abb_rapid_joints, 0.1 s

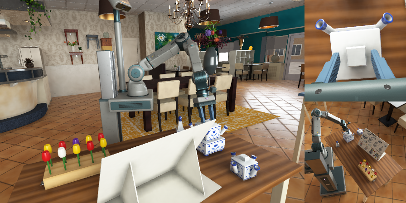R joints 0 56 -55 110 -103 -34 -36, 456 -377 170, 14 -30 -94, -90 -43 0, 53. Torso joints 587. Base. Camera 184 -1215 487, -2 97 -24, 100 1 -4
MoveAbsJ [-0.2,56.4,-55.4,110.4,-103.3,-33.8,-35.5], vmax, fine, tool0;
g_MoveTo 52.7;
Set_torso [587.3];
Set_base [0.0,0.0,0.0];

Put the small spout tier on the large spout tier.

MoveAbsJ [0.0,56.4,-58.3,106.9,-107.8,-37.0,-31.5], vmax, fine, tool0;
